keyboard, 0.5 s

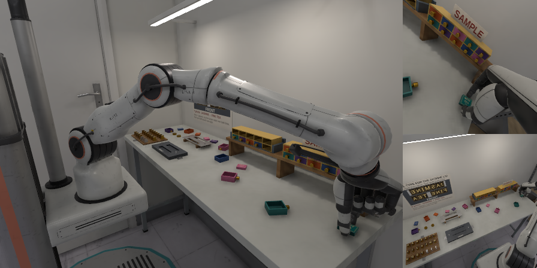R 355 383 482, 1 100 1, 77 -1 63, 13, tips 21 40 177, 22 87 178, 10 61 95, -14 58 85, -30 58 77. Base. Camera 405, -1 28 96, 100 4 0

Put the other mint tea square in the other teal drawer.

> a33 r26 w21 q12 x13 middle -1 2 -3 ring -1 1 -2 little -1 1 -2
